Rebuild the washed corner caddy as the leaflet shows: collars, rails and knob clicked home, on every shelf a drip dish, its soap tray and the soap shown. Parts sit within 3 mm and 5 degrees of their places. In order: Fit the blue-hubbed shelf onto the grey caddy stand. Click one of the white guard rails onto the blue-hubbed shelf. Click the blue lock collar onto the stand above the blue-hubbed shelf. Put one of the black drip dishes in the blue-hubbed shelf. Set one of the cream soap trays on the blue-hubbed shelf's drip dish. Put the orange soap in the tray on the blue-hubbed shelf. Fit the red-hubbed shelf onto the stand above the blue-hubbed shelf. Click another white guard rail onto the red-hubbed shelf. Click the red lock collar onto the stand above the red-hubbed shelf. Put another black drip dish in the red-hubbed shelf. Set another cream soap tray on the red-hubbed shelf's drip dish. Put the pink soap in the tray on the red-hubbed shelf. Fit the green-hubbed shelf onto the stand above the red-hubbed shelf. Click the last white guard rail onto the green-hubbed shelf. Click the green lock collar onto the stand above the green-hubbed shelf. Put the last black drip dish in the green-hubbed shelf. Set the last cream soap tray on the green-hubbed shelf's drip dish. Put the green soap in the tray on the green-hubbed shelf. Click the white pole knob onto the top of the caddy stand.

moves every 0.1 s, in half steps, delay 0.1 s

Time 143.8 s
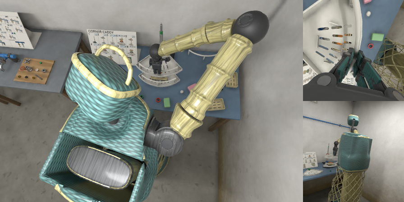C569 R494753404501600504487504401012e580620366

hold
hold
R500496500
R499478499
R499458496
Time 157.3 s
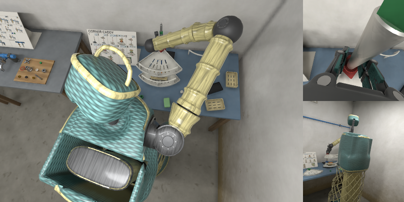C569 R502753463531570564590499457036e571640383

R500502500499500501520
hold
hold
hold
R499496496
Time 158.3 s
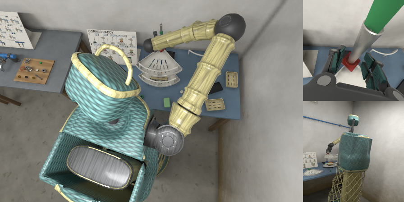C569 R499747457531571563590500457056e572635380

R485442441492514503536e497454477
R502456449489524506500e503468480
R519472455486532509500
R535484462483542511500
R545494469482552516500
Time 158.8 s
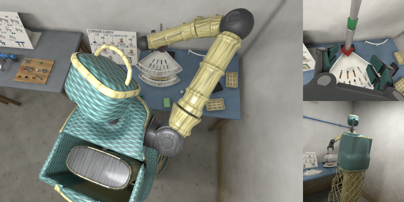C569 R498732441537577553582500443092e573625374

R549502476483556517500
R551510480485558518500e537528488
R551514483486560520500
R551514486489560520500
R549514490492560520500
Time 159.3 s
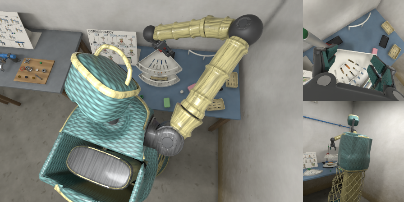C569 R511733435542589519542500409092e582629370

R548516491496560518500
R551518494499560518500
R551520497500560517500
R548522503502560516500e544536473
R545522508503560514500
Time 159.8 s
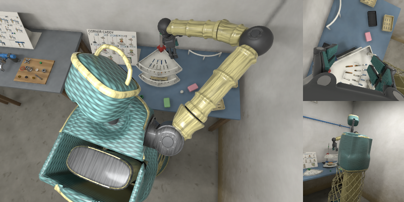C569 R525738432529596496486500401092e594637363

R543524517504560513500
R538526524507560510500
R531526534509560508500
R521526541509560508500
R512524545509562508500
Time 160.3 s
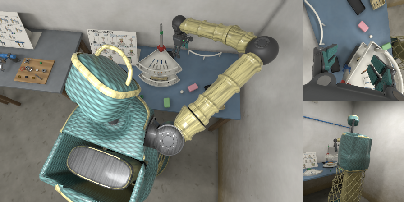C569 R536745438513599489434500425092e602645358

R505522549509562506500
R498522551509560503500e489518520
R492520551507560501500e485518524
R489518551507562501500
R488518552508562500500
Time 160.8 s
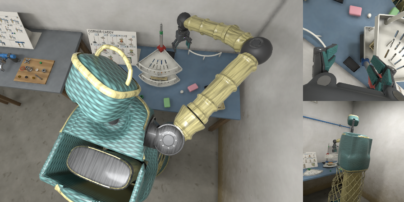C569 R537751451502600491403500475092e600650363

R485522550507560499500
R483524548506562497500
R482526547504562499500
R482530544504560499500
R483536540504560499500
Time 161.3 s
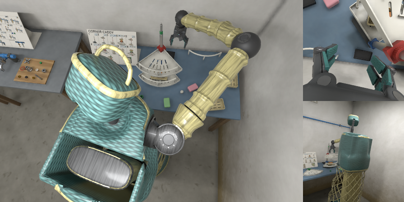C569 R533757465499600496406501534092e591653372

R482538538504562499500
R480538534503562497500
R482542530503562497500
R482546527501562499500
R483548523501562499500
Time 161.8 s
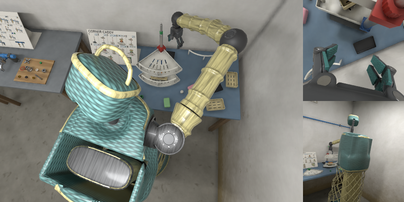C569 R528768475500600498441501581092e581657381

R483550520501562499500
R480552517501560499500
R482554516501556499500
R480556514501550499500
R482562510501538501500
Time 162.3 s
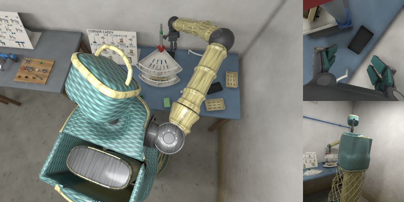C569 R524782481500600499496501600092e572664389

R482560507501526501500
R484546504501514499500
R490530501501506499500
R497514500
hold
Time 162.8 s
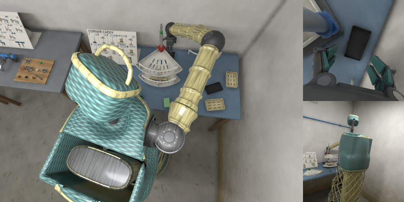C569 R519796483500600499518501598092e565672394

R500498500
hold
R499502501
R496520507
R494540511
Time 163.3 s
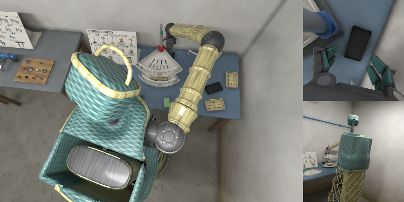C569 R519797483500600499518501598092e565672394

R487560510
R483570509500502500500
R482564504
R484550502
R490534501
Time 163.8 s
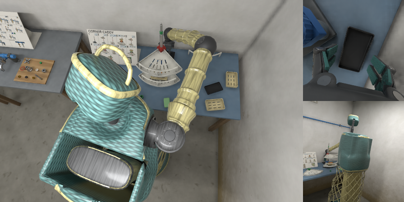C569 R516812485500600498519502598092e559685397

R493522501
hold
R499504499
R500500500
hold
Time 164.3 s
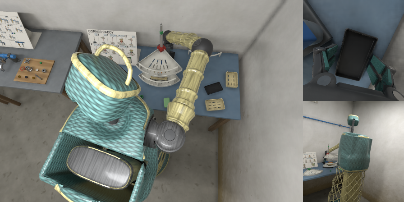C569 R514818485500600499519501598092e557689398

R500498500500500500478
hold
hold
hold
hold
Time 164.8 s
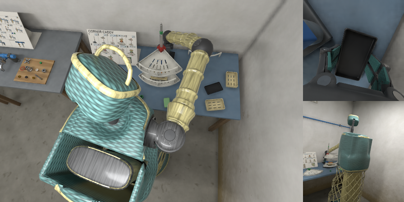C569 R514818485500600499519501598079e557689398

hold
R500480500
R500460500
R507446493
R518444481
R541436467
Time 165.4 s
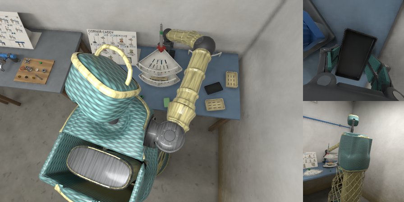C569 R515811485500600499519501598079e559683397

R560432450
R573428437
R579430432
R583432430
R584436429
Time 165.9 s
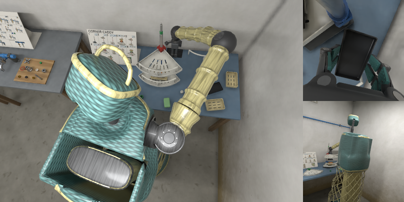C569 R531793471500600500519500598078e578664385

R583436427
R579436426
R567436432
R555440436
R541442442499492499500
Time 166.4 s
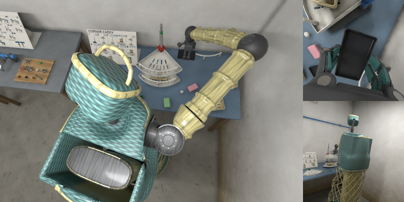C569 R553775452500600500519500598078e598648364

R527442447499482499500
R512442453497470500500
R501446459497458500500e528482452
R490450465497448500500
R480452469497442500500
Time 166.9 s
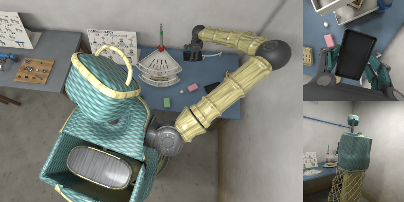C569 R559759438500600500497500600078e608639348

R470452473500440500500
R464454476500438500500
R460458480497438500500
R456460485497440500500
R453464488500440500500
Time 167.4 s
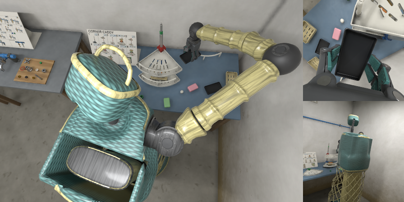C569 R551746431501600499443501582078e610634341

R452464489500440500500
R449466489499440501500
R448468490499440501500e493500510
R448470493500440500500
R446472495500440500500
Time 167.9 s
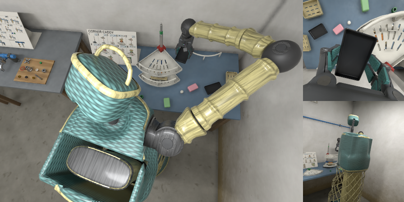C569 R538737428501600499407501537078e608632342

R443474495499440499500
R443476495499440499500
R443478495500440500500
R442480493500440500500
R442486493500440500500
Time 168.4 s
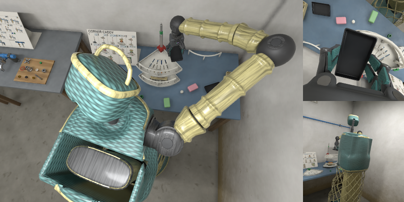C569 R523730427502600499402502480078e603630348

R439492496500438500500
R439500496501438499500e479512533
R442508496501440499500
R446522495501440499500
R452532497503440500500
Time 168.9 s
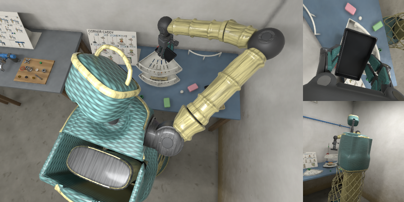C569 R507729425503600501430503429078e597631357

R460544500501444501500
R472552500501448501500
R482560502503454500500
R487566502503462500500
R492568503500476500500
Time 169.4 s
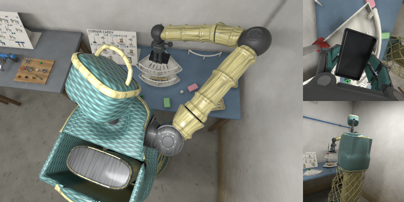C569 R497742425502600504475504403078e593639365

R497564503500490500500
R499548501e501532513
R500528500
R500514500
R500506500
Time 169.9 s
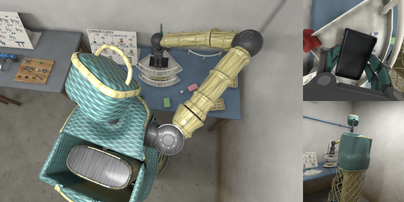C569 R496756426501600504486504401079e592648370

hold
hold
R500502500501500499500
R500506500
R499516499
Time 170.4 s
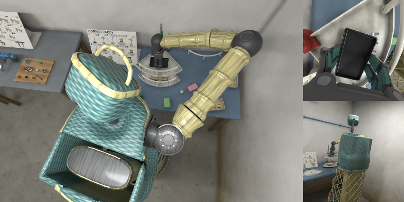C569 R496757426502600504486505401078e591648371

R499524501
R500522503
R500514500
R499508499
hold
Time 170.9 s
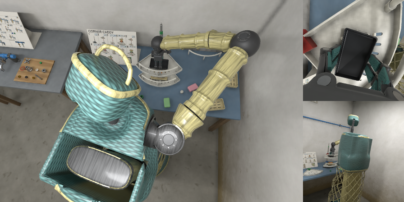C569 R496762426502600505486505401079e591651372

hold
hold
R500502500
R500504500500500500513
hold
hold
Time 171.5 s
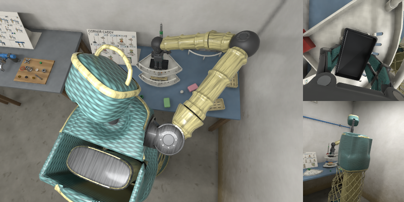C569 R496763426502600505486505401083e591651372

hold
R500496500
R500478500
R499454499
R499430496
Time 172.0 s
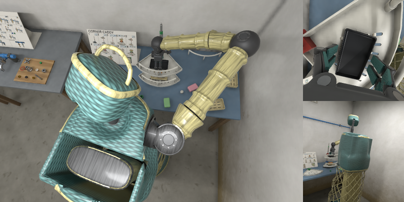C569 R496762426502600505486505401092e591650372

R503416494
R513420496500504500500
R523430494500508500513e521470465
R535442496499510501500
R548454497497512500500
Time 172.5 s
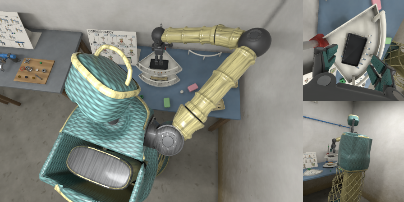C569 R499741425502600505483506402094e595639364

R558470498497514500500
R566480498499518499500
R581492498499524499500
R598504498500528500500
R612516498499532501500
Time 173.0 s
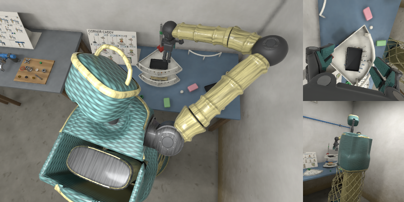C569 R516734424502600504467504406105e605637351

R620528498497536500500e552530436
R622536499497538500500e549536439
R622542499499540499500e543534442
R620546498499538499500
R620552498499538499500
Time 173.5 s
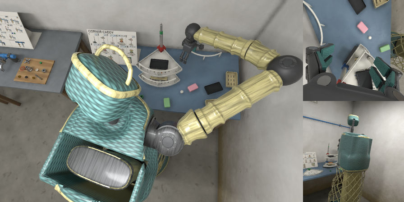C569 R549741424502600501437502422105e618645333

R617554501500538500500
R617556501500538500500
R616558499500538500500
R616558499500538500500
R615558501500538500500e517538474
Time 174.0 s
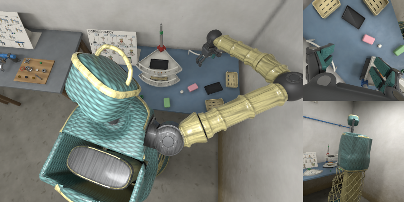C569 R582757424501600500413501450105e626654321

R615556501501540499500e514538480
R615560498500540497500e510532487
R615560498501538499500e508534491
R612562501501538499500e506534497
R610562499500536500500e503536506
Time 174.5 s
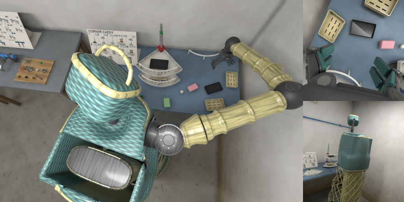C569 R614773423500600499401500485105e630664316

R605562499501530499500e503540506
R598558498501524499500e500534511
R576552497501514499500e499532513
R555544498503508497500
R533534498
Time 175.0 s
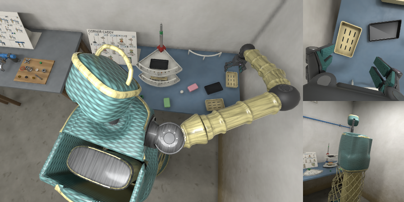C569 R642790422499600498401499511105e630674318

R516522498
R504510499
hold
R497498500
hold
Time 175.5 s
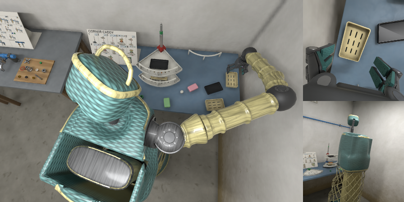C569 R647796422500600499401500513105e630677319

R499502499
R504518496
R511538489
R508558483500502500500
R503568480
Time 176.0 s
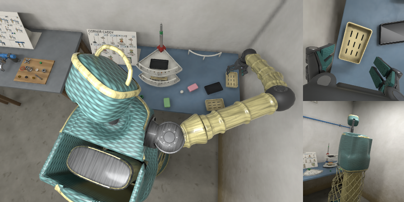C569 R648800420500600499401500513105e630679319

R497564483
R497550486
R497534489
R497520492
R497508497
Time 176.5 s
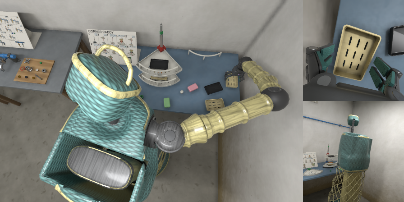C569 R648815416500600499401500513105e629686321

R499502499
hold
R499498499500500500474
hold
hold
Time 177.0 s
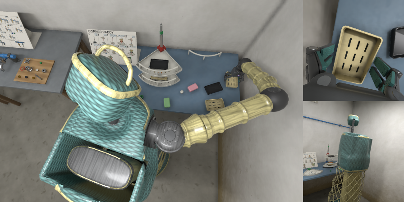C569 R648817416500600499401500513102e629687321

hold
hold
hold
R500482500
R499462501
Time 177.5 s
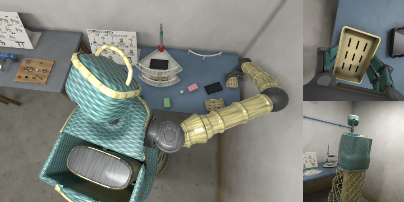C569 R648816416500600499401500513085e629687321

R494448503
R487444504499496499500
R476438510499486499500
R465432516497478500500
R452426520497470500500
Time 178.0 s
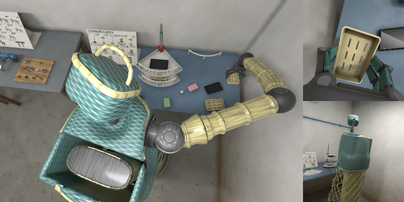C569 R644802417501600499400501506085e631679317

R441418526500464500500
R431412530500458500500
R427410532500456500500
R428416533499460499500
R434424530499464499500
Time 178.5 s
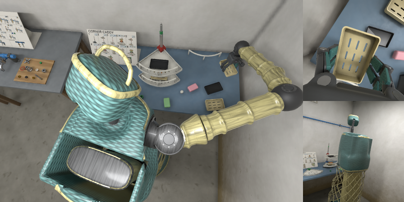C569 R628779425502600500405502470085e630668316

R444438526500472500500
R455452520500482500500
R470466513500490500500
R482478507
R492488503
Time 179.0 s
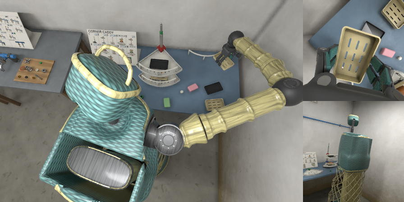C569 R616765430503600500412502452085e628661319

hold
R499500501
hold
hold
hold
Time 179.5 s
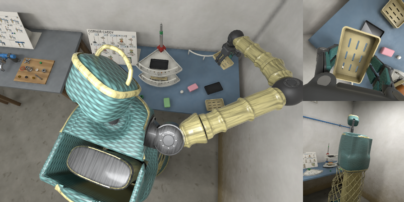C569 R615764430502600500412502452085e628660319

B500500504
B500500517
B500500535
R494498506 B500500550
R491498505 B500500559
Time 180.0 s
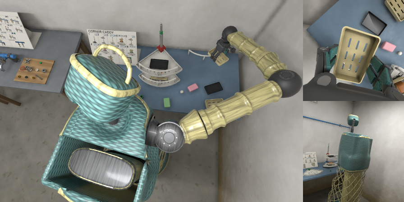C569 R604764442502600501416502446085e626661329

B500500562
B500500559
R500498500 B500500550
R502500499e503508498 B500500535
B500500517
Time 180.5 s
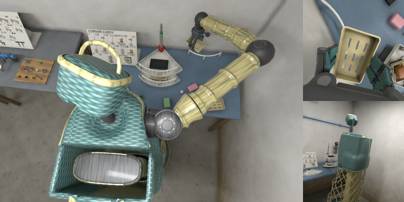C569 R565764472503600501429502430085e610660367

R503498496
R504498495
hold
hold
hold
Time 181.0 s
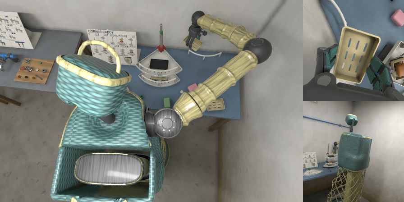C569 R563764473502600501430502428085e608661371

hold
R491488482500498500500
R481476465500496500500
R469460442500486500500
R458448425500476500500
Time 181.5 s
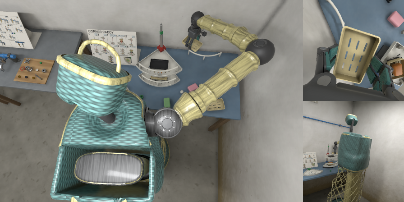C569 R561761468502600501432503427085e610660368

R451440413500470500500
R448438408500466500500
R445438414499466498500
R442440422497466499500
R437442434498468501500
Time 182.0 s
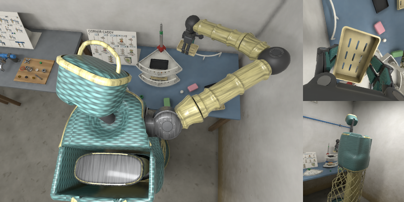C569 R547745445503600504457505410085e618655353

R430442442500468500500e502486487
R422440447500470500500
R416440454498472501500
R413442465497480499500
R412446475498490501500
